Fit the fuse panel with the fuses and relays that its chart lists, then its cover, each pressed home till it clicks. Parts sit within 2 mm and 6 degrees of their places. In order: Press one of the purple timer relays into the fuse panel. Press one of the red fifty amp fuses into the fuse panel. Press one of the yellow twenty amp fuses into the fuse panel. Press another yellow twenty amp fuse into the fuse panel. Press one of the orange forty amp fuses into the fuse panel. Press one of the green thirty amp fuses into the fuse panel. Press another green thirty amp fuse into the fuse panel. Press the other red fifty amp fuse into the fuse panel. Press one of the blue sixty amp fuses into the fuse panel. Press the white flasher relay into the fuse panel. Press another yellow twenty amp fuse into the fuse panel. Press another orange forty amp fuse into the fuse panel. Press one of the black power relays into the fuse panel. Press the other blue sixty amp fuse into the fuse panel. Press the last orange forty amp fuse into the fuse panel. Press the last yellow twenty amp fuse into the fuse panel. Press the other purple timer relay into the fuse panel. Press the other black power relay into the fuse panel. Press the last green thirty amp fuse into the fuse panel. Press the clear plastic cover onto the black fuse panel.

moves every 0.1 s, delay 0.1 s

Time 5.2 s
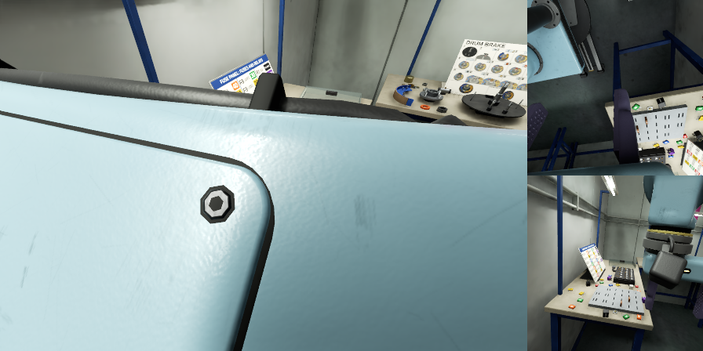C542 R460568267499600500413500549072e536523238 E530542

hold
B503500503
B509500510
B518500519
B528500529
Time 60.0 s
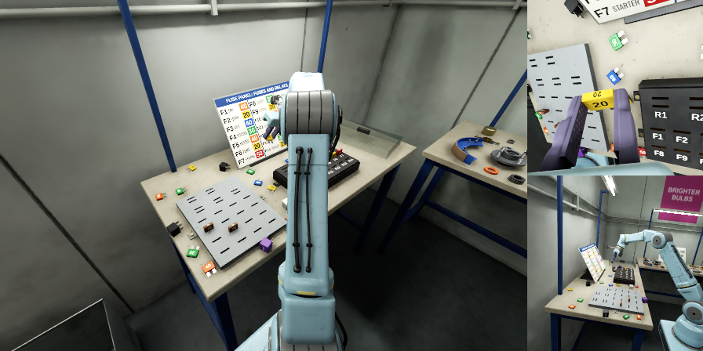C539 R509602430451587510570532563028e520547346 E462538

R562499510515502507500e539502495
R562502510517502507500
R564503510518503507500
R561504510520503507500
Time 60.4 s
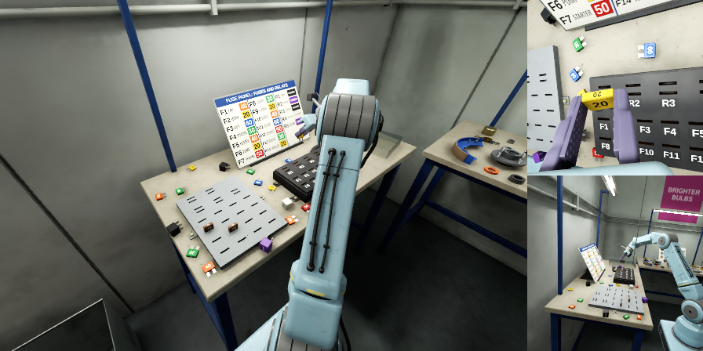C539 R537602435443576531569524568028e537548344 E462538

R562507511522504506500
R562511510523505507500
R559514510524506508500
R558519509523507508500
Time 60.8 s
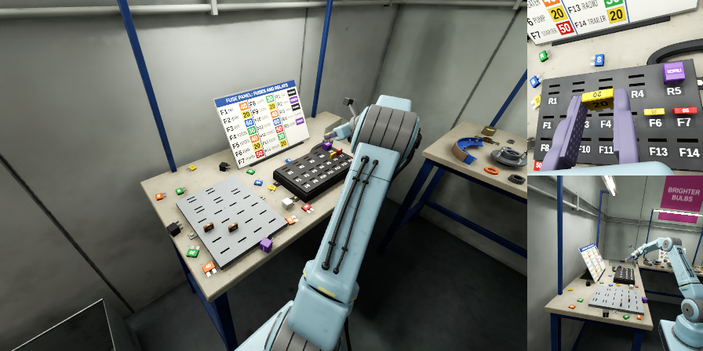C539 R564606439439555557572508569028e555554342 E462538

R553524508521507507500
R540527506515506506500
R525527504508504505500
R511521502502502504500
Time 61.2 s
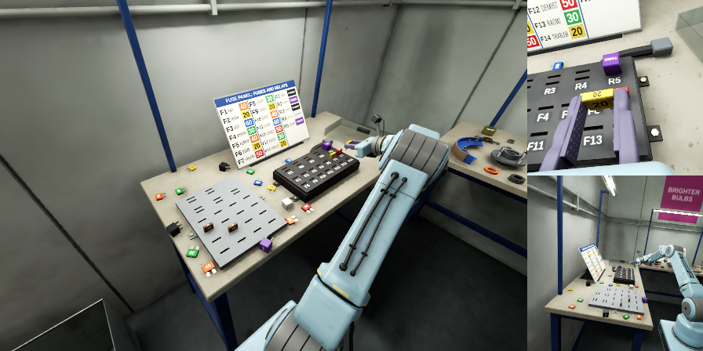C539 R585616443441531574578499563028e573566342 E462538

R504514501
hold
R500502500
hold
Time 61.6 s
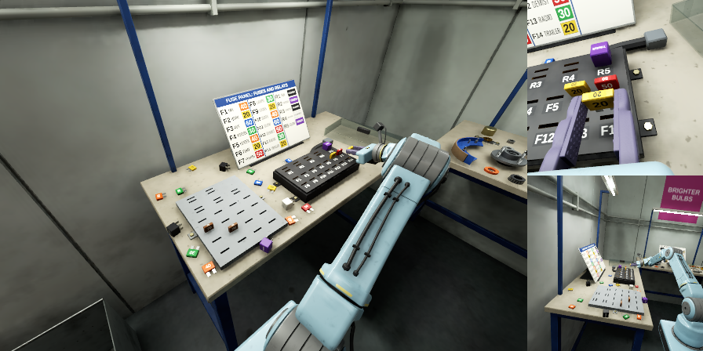C539 R587621443441529575578500562028e577571343 E462538

hold
R499505500
R499511500
R499513501
R500512501
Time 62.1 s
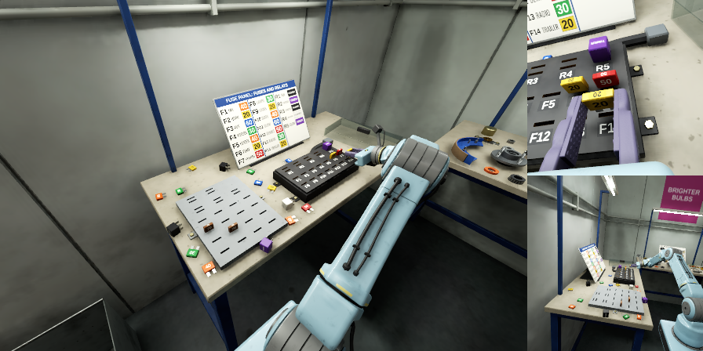C539 R586625443441530575578500562028e577572344 E462538

R500511500
R500511500
R500513500499500499500
R500514500498500498500
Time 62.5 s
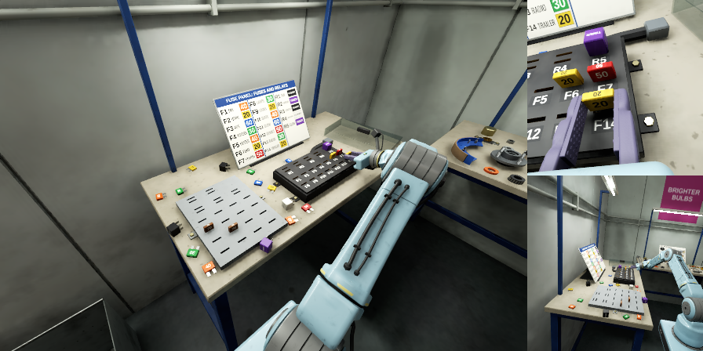C538 R586628444441529575579500562028e578575345 E462538

hold
R500510500
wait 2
R500505500498500499500
R500501500499500499510
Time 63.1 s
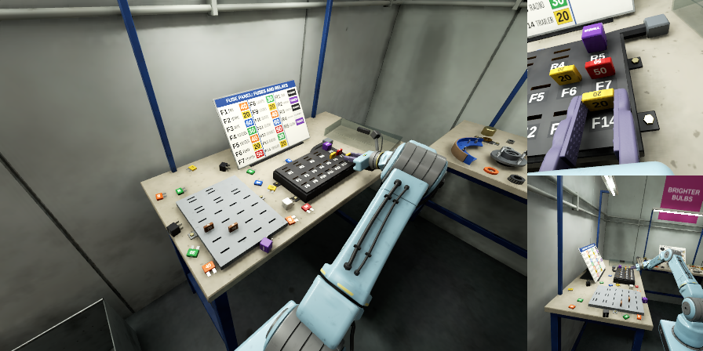C538 R586629444441529575579500562028e579575345 E462538

hold
hold
hold
R500498499
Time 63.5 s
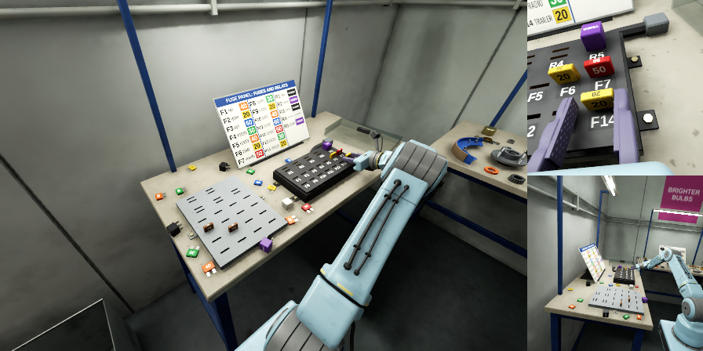C539 R586629443441530575579500562038e578575345 E462538

R503494497
R505489493500500500505
R505482484499498499500
R499478476497496497500
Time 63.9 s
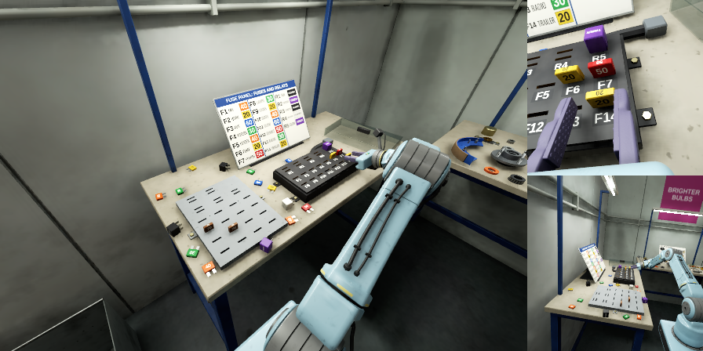C539 R588626441441530575578500562043e578573343 E462538

R479484467493491491500e485465481
R459494461489486486500e474459482
R450499458487485484500e465458484
R448501457488485482500
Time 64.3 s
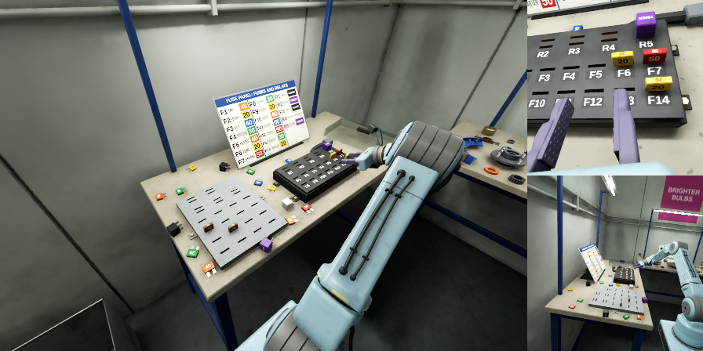C539 R577621426437548561568497573043e572559336 E462538

R448502457489485482500
R450502458489486483500
R450502458489487484500
R449503458490488485500
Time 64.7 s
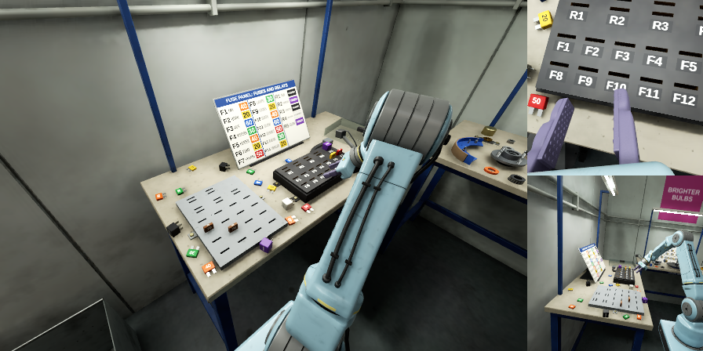C539 R555621407442572538550494586043e554542328 E462538

R449503457491488486500
R449502457492487487500
R449502457492487488500
R449503459493487489500
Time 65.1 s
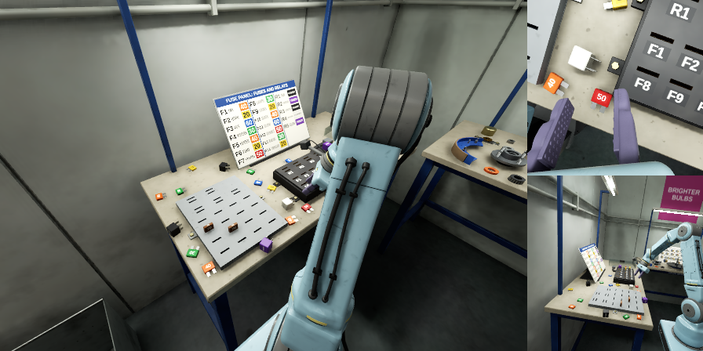C539 R532622388453586519532497595043e536532318 E462538

R448503459494486489500
R449503459496486490500
R449504459498484491500
R450504459499483491500
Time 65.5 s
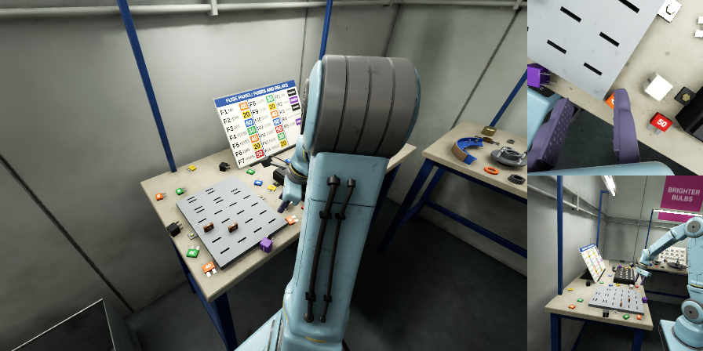C539 R510624370465594504512500599043e523526306 E462538

R450505460501482491500
R450505461502481491500
R451506462503480491500
R451507462505479491500
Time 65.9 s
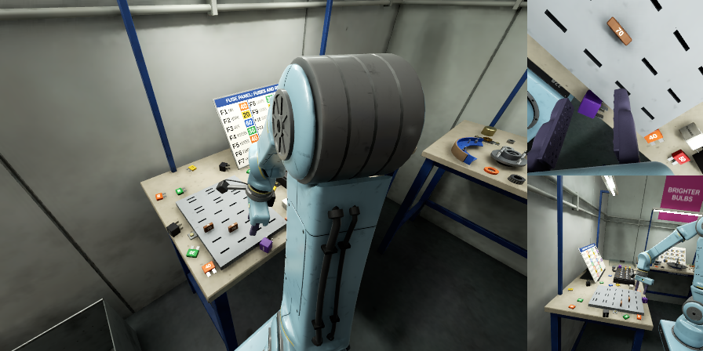C539 R488626352479598498483498599043e516524294 E462538

R452509463505478491500
R454511465504479491500
R462513471503482492500
R471514477501486494500
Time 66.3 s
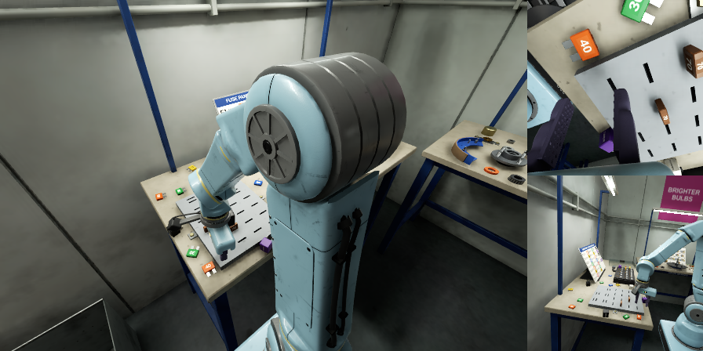C539 R468630336493600501452496588043e511523291 E462538

R484512487499492496500e492504519
R493509495499497497500
R498505499
R499502499
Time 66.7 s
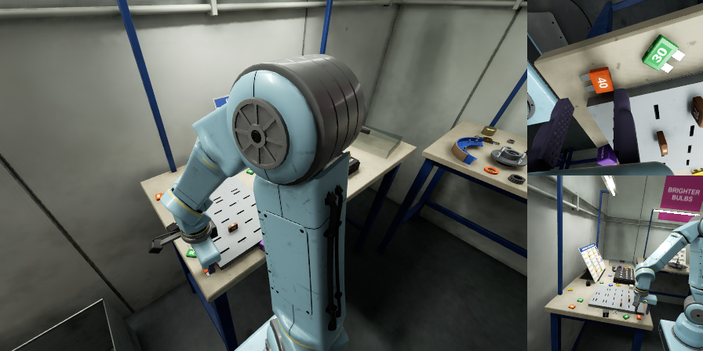C539 R461635331500600500443499582043e507525298 E462538

hold
hold
R501507500
R502514500
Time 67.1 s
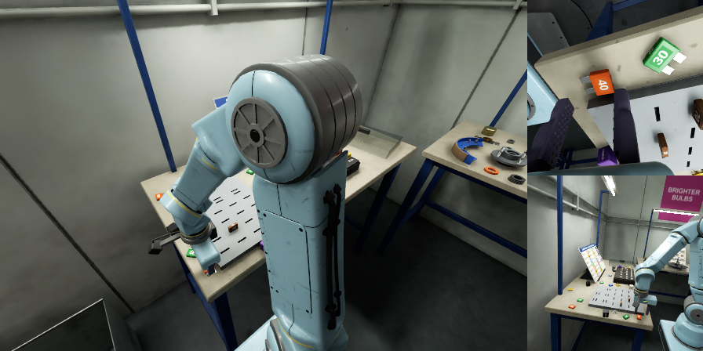C539 R461636331499600500443499582043e507525298 E462538

R501516500
R501514500
R501510500
R500506500
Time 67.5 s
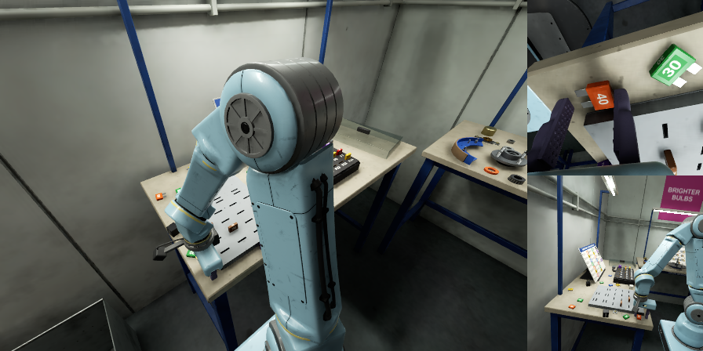C539 R462642331499600500443500582043e504526304 E462538

hold
hold
hold
R500500500500500499460
R500500500500500499460
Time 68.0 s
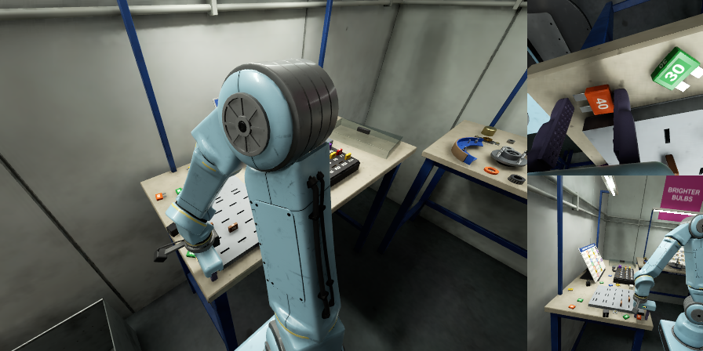C539 R462643331500600500443500583043e504527305 E462538

R500500500499500500460
hold
hold
R500500500500500500460
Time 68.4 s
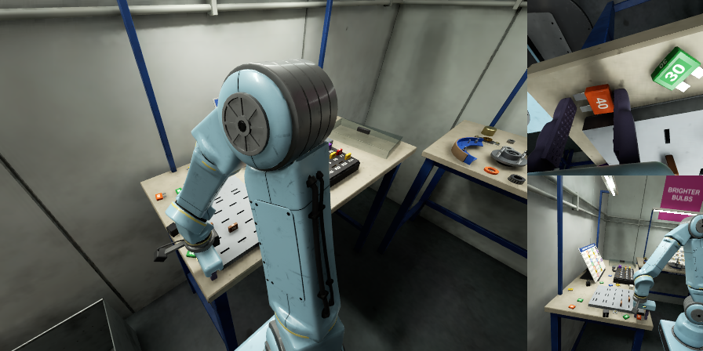C539 R462643331500600499443500582035e504527305 E462538

hold
hold
hold
hold
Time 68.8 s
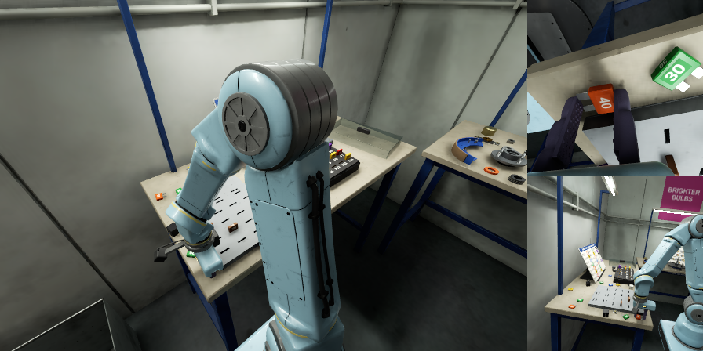C539 R462643331500600499443500582033e504527305 E462538

R500497500
R500491500
R502481503502500500500
R505471508504500501500
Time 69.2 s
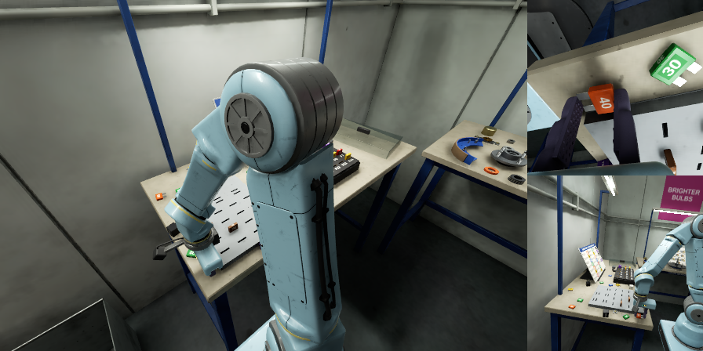C539 R462640331500600500443500582033e504526304 E462538

R514470519503501500500
R526477534499501499500
R535487545498501499500
R539494550
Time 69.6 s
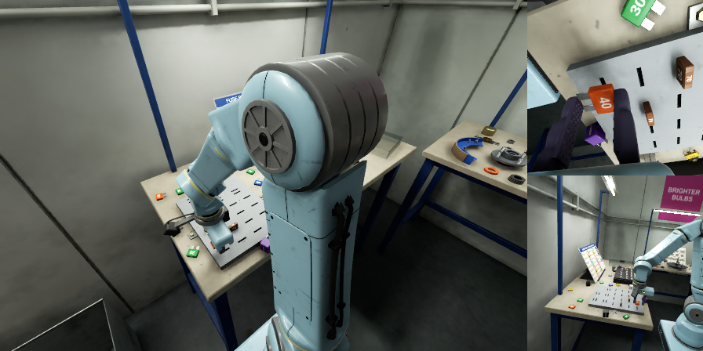C539 R470629342500600502444499583033e510524295 E462538

R538502550
R537509549501500500500
R530516539
R520522525499499500500
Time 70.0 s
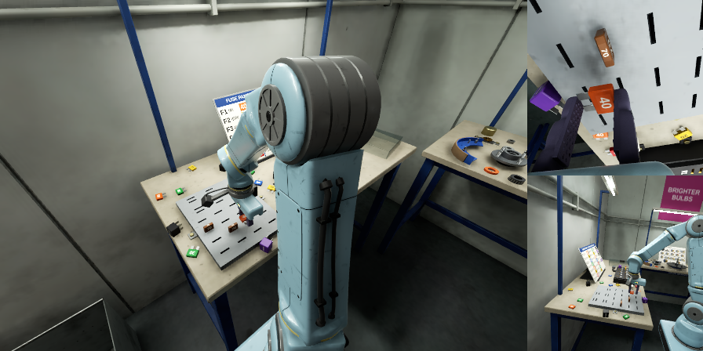C539 R486630363500600502444498583033e513526305 E462538

R510522513498499499500
R504516505e503506518
R500509500500500500500
hold
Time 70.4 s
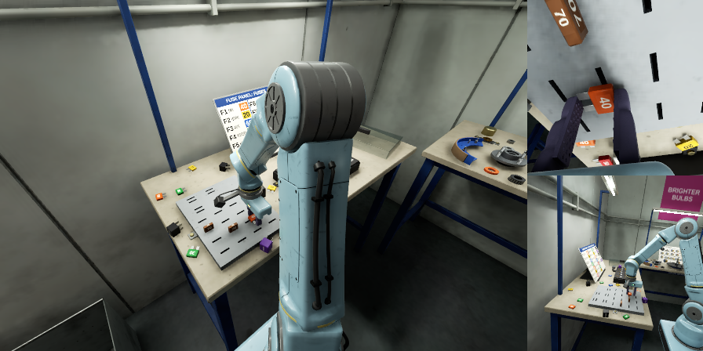C539 R491639368500600500444500583033e515529316 E462538

hold
R499501500500500500510
hold
hold
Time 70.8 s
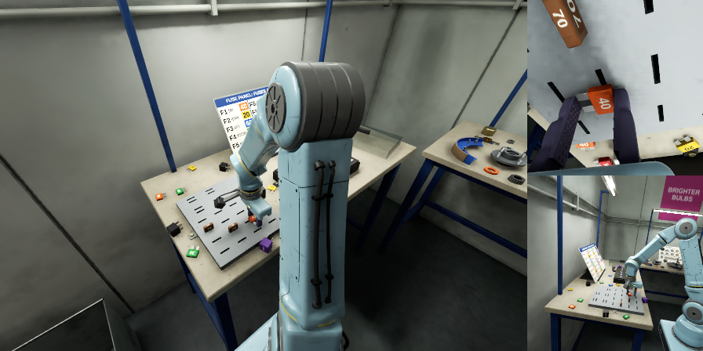C539 R490639368500600500444500583040e515530317 E462538

hold
R500498500
R500493501
R499487502500503500495
